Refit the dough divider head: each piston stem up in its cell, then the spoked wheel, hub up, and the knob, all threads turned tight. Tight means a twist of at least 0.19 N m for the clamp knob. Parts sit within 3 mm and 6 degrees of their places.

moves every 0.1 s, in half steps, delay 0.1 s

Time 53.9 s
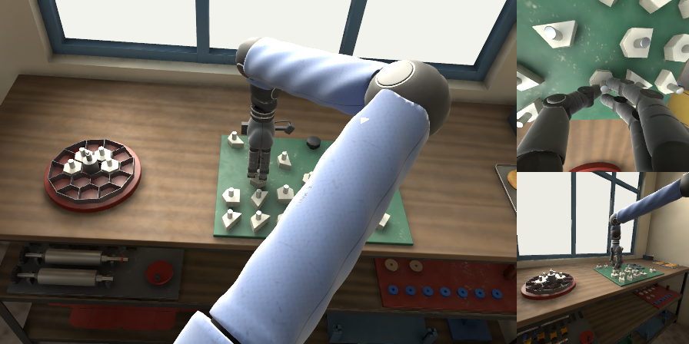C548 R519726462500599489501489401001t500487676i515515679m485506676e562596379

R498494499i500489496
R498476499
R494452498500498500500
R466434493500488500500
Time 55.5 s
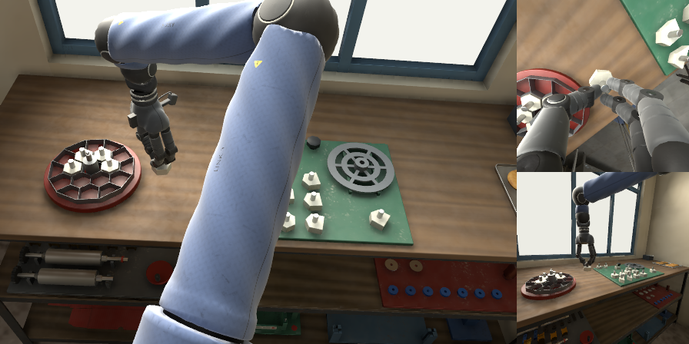C548 R447711454509599492574488433000t500488676i515515679m485506676e512578394

R365500482502460501500e395502521
R375506483500466500500e400506518
R393514487499472502500e413512516
R429524492501482503500
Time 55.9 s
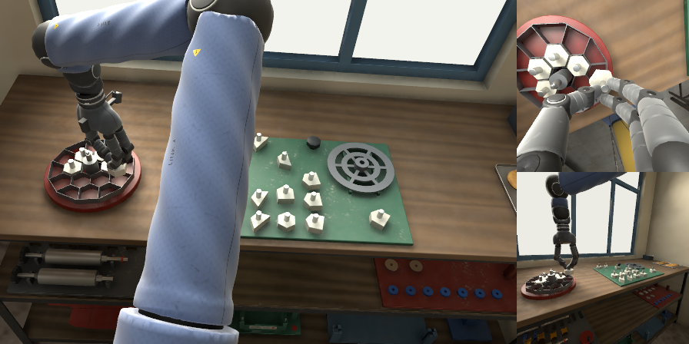C548 R420712451511599495589488456000t500488676i515515679m485506676e491578398

R466532493501490503500
R490522497
R497508497
R499498497500500500500
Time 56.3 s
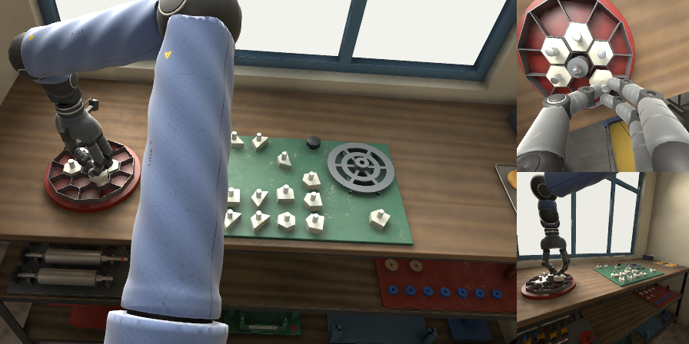C548 R413718450510599496592489462000t500488676i515515679m485506676e487581400

hold
hold
R497500501501496498500
R496504505499490496500
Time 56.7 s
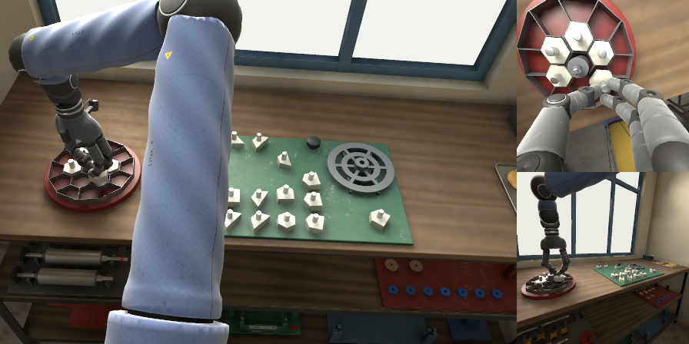C548 R413718450510599496592489462000t500488676i515515679m485506676e487581400

R494506504499490496500
R495508503
R500510500
R501510498
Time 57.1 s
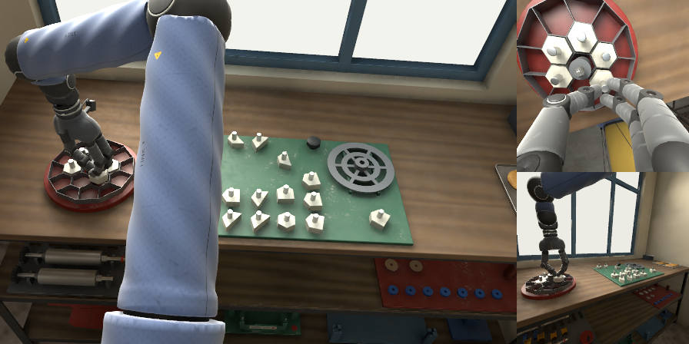C548 R413720451513599496594487467000t500488676i515515679m485506676e483582400

R499510497
R497508497
R497508497501500498500
R499508497
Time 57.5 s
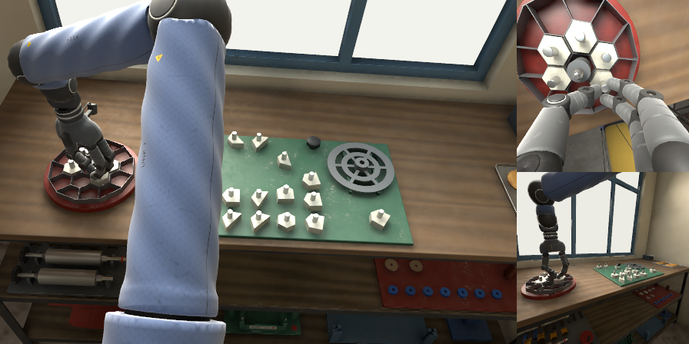C548 R413722451513599496593487467000t500488676i515515679m485506676e483583401

R498508499
R498508499
hold
R499502497
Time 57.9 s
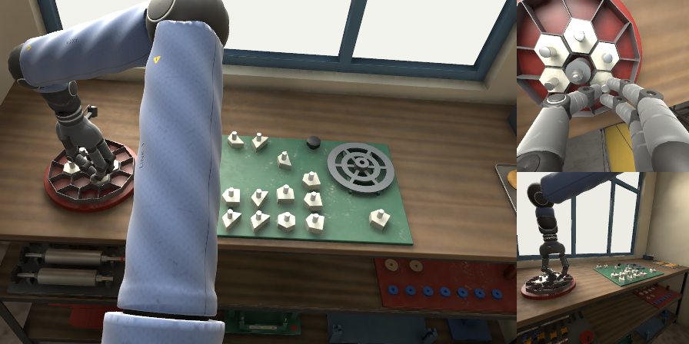C548 R413725451513599496593486467000t500488676i515515679m485506676e483585401

Rt500507498i500488496
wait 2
Rt500504499i500493498
Rt500500499i500499500
Rt500499500i500501500m500502500
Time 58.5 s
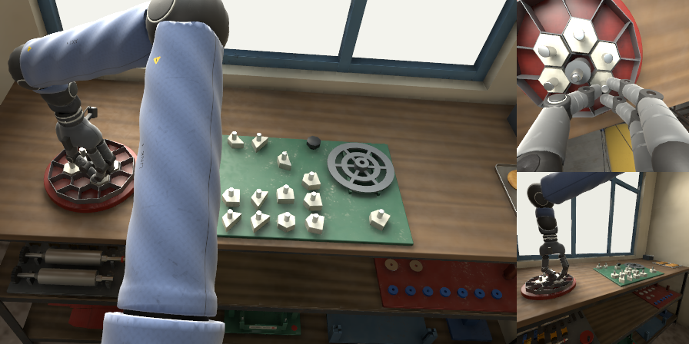C548 R413725451513599496593486467001t500487677i515516679m485506676e483585401

Rt500497499i500503499m500503500
Rt500496499i500504499m500505500
Rt500493500i500507500m500509501
Rt500488500i500509500m500514502
Ri500506500m500513502
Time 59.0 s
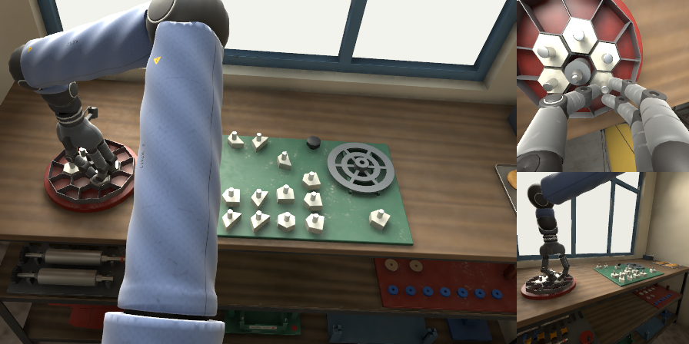C548 R413725451513599496593486467012t500482676i515521679m485512676e483585401

Rt500490500i500503499m500510501
Rt500496500
R499486497t500500501
R501460498
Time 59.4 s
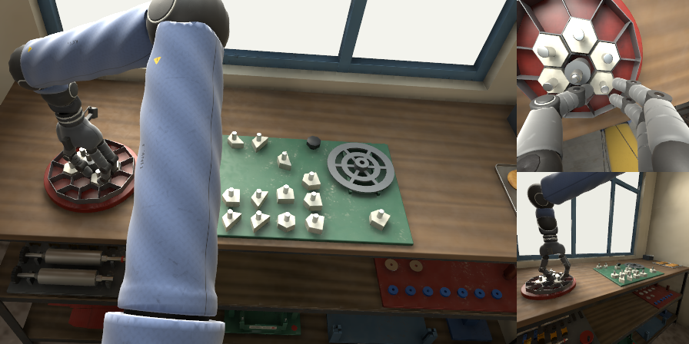C548 R413725451513599496593486467030t500472676i515525678m485524678e483584401

R523446493t500502500
R566450483500502500500
R607468475e598468477
R629480472499504502500e614474473
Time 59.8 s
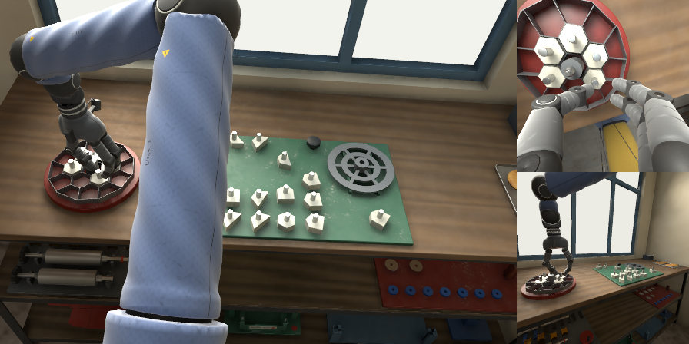C548 R422716449513599496593486466028t500474677i515525678m485524678e495577397

R631492471e616484472
R629496470498504499500e613490469
R627498469498504499500e608494465
R628496467498504499500e608494459
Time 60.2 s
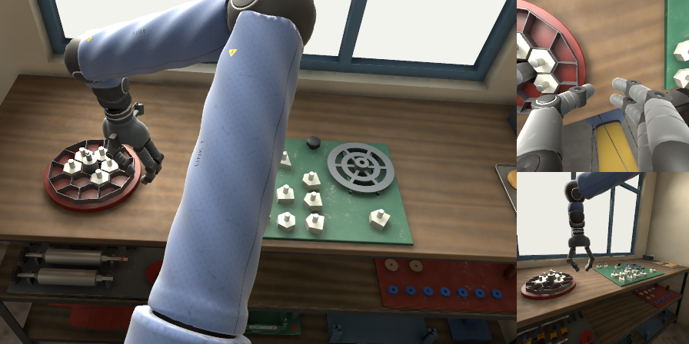C548 R450714443512599496593487464028t500474676i515525678m485524678e520573389

R630496468500504500500e607494454
R629498470500504500500e604498451
R629498470500504500500e601500448
R629498470498504499500e597502445
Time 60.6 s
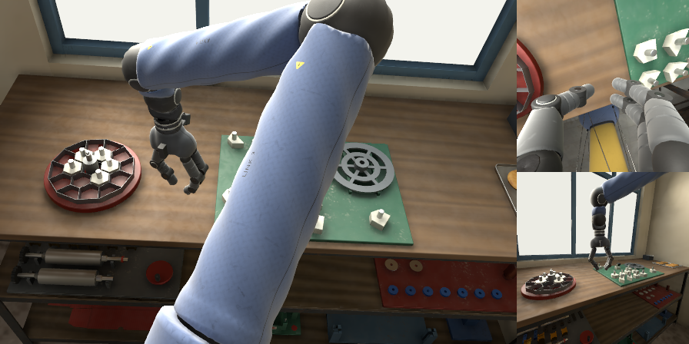C548 R478714437511599496592488462028t500474676i515525678m485524678e543571378

R629496470498504499500e594504442
R629498470500504500500e592508437
R629498470501504498500e588510434
R630498468501504498500e583512432
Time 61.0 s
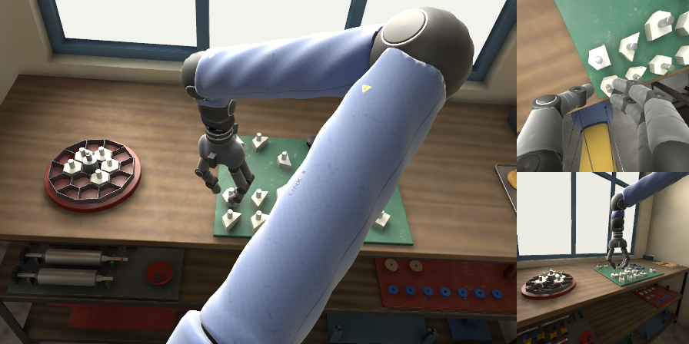C548 R505715431510599495591489459028t500474676i515525678m485524678e563572364

R623500470500504500500e586528435
R611506475e599564441
R590514481499502497500e594588457
R561520486499502497500e569584474
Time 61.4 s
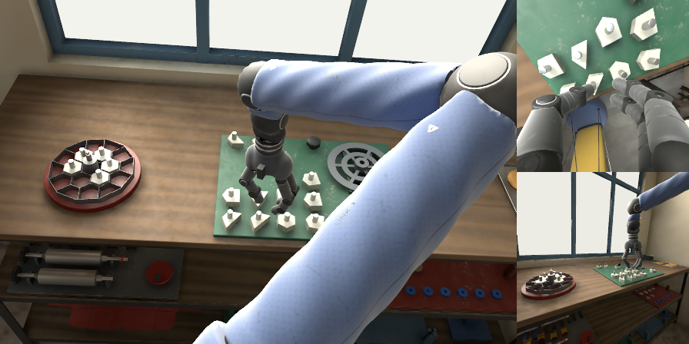C548 R530716425509599495590490457028t500474676i515525678m485524678e583583350

R532518491e540558488
hold
hold
R496496499
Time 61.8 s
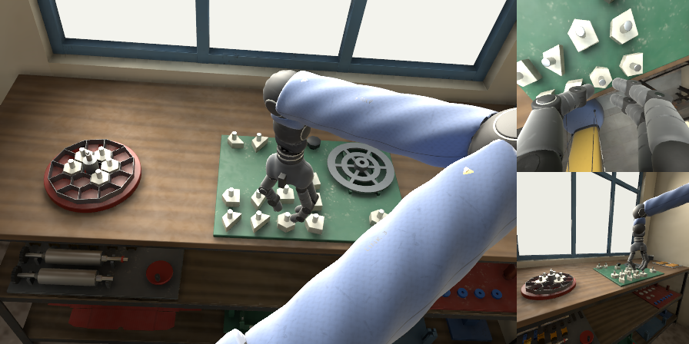C548 R537719424510599495589489457028t500474676i515525678m485524678e588590348

hold
R499504497t500504500i500495500m500496500
R499516497500502500500
R501526498t500504500i500495500
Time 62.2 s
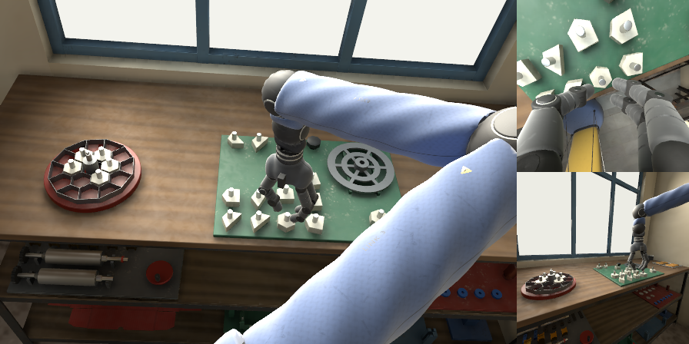C548 R537720424510599495589489456025t500475676i515523678m485523678e588591349

R501528498t500504500i500495500m500496500
R501522498t500504500i500495500m500496500
R499514497501500498500t500504500i500495500
R498506499t500504500i500495500m500496500
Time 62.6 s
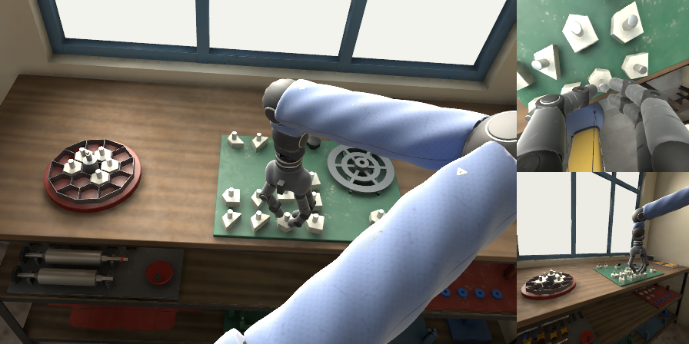C548 R538726424510599494589489456015t500480676i515517678m485518678e588593350

Rt500504500i500495500m500496500
Rt500504500i500495500
Rt500499500i500498500m500496500
Rt500499500i500500499m500496501
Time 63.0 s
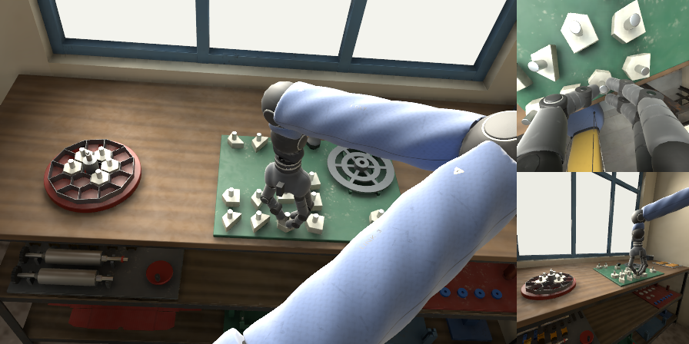C548 R538726424511599494589488456008t500483677i515514679m485514678e588594351

hold
Rm500496500
Rt500501500m500499500
R497496497t500504499i500497500m500498499
Rt500507498i500495499m500496498
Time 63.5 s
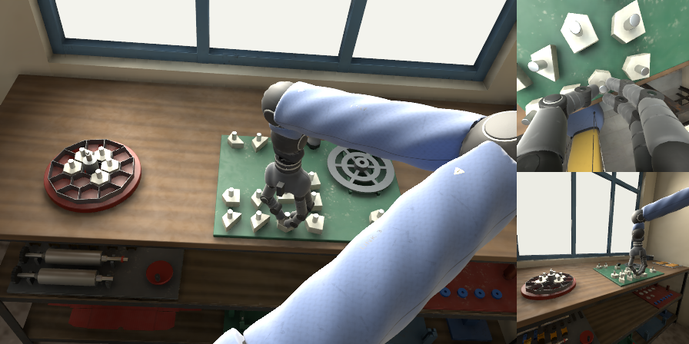C548 R538726424511599494589488456007t500482677i515514678m485510678e588594351

R499486497t500508497i500493498m500495498
R498466499m500496498
R485444501i500492497m500497499
R461426504e480462502
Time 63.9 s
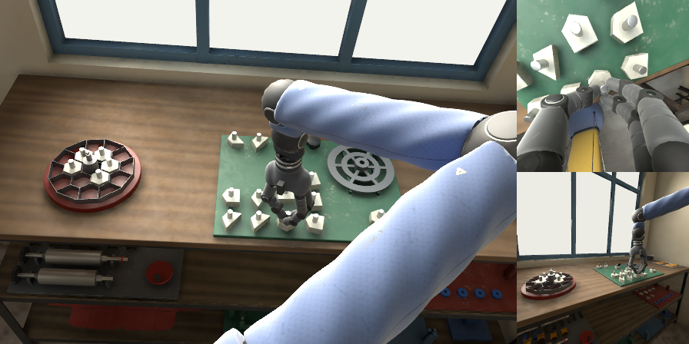C548 R538722424511599495589488456002t500485676i515514678m485506676e588591349

R429426511e462456521
R398446516500498500500e445466547
R380470520e433478565
R373486522e427486571
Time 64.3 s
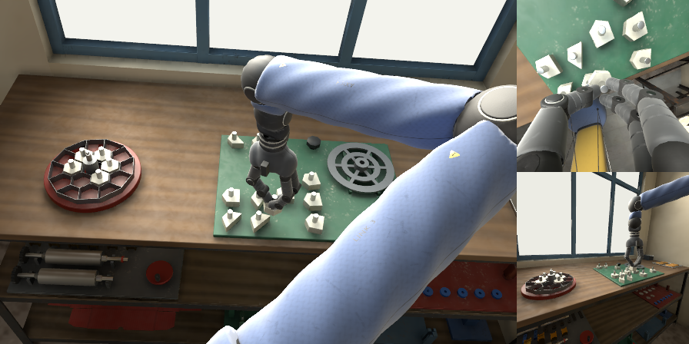C548 R521710427511599495589488456001t500485676i515514678m485505676e577583357

R373494524500498500500e422494574
R371496522e418496572
R371496522e417498570
R372498520499498502500e414502567
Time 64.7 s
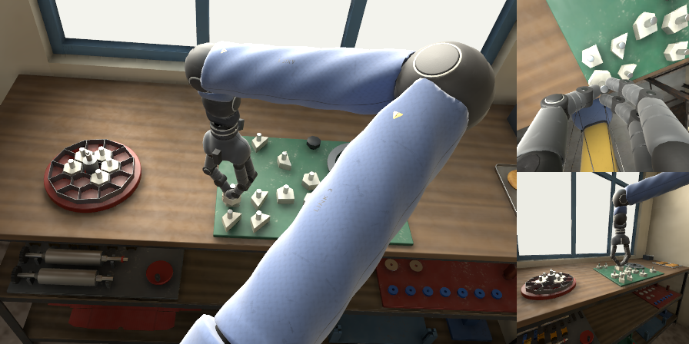C548 R495709432511599495590488457001t500485676i515514678m485505676e559580373

R371498522e410506564
R371498522500498500500e407506561
R371496522502498501500e404508557
R371498522e403508553
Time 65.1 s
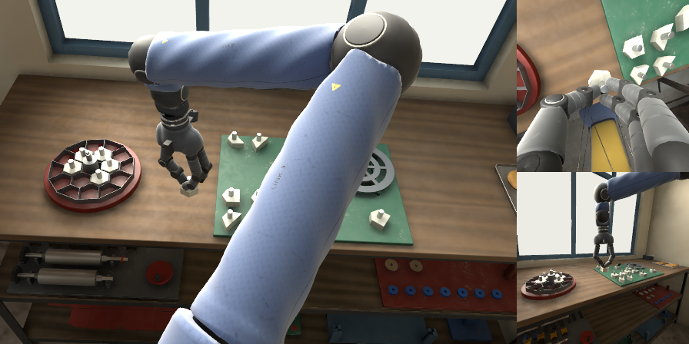C548 R468709437511599495590487459001t500485676i515514678m485505676e538580386

R373498522501498503500e401510548
R371498522
R371496522500498500500
R371498522500498500500
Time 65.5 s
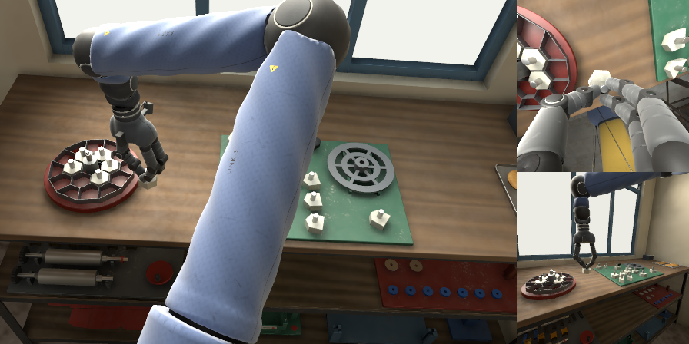C548 R441709442511599495591488460001t500485676i515514678m485505676e516582395

R371500522502498501500i500491497
R374502520e386518527
R380508520502498501500e390520522
R393518518e402528519
